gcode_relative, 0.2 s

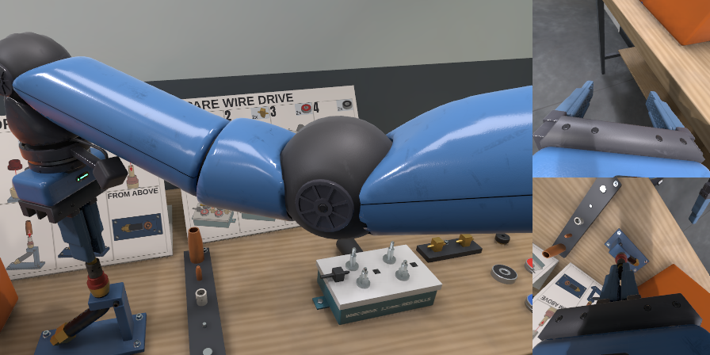R 620 161 177, 0 0 -100, -60 80 0, 9. L 411 368 -19, 63 53 -57, 64 -77 0, 94. Base. Camera 177 168 479, 74 -48 -47, -54 -84 -1

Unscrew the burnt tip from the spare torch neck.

T1 G91 G1 X-0.1 Y0.1 Z0.3 A0.0 B0.0 C24.0 S0.0
